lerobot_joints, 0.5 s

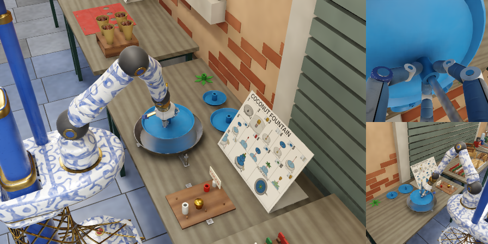R joints 23 39 37 128 37 3 -91, 477 160 857, 26 42 -87, 46 74 49, 22, tips 0 -16 145, 17 9 146, -19 11 146. Torso joints 541. Base. Camera -18 -1133 2046, 30 69 -66, 91 -41 0
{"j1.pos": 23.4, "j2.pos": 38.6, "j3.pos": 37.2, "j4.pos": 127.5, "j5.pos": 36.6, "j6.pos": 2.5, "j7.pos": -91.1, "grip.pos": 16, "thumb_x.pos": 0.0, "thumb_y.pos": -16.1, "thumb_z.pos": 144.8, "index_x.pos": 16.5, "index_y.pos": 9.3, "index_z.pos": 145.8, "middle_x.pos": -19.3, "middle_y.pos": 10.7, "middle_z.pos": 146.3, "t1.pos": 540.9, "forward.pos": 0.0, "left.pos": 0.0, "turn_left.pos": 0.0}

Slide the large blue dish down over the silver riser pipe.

{"j1.pos": 24.4, "j2.pos": 42.2, "j3.pos": 38.3, "j4.pos": 127.2, "j5.pos": 35.4, "j6.pos": -0.4, "j7.pos": -91.9, "grip.pos": 5, "thumb_x.pos": 1.0, "thumb_y.pos": -8.2, "thumb_z.pos": 142.1, "index_x.pos": -4.5, "index_y.pos": 4.8, "index_z.pos": 135.8, "middle_x.pos": 3.2, "middle_y.pos": 3.0, "middle_z.pos": 134.4, "t1.pos": 540.9, "forward.pos": 0.0, "left.pos": -0.1, "turn_left.pos": 0.0}
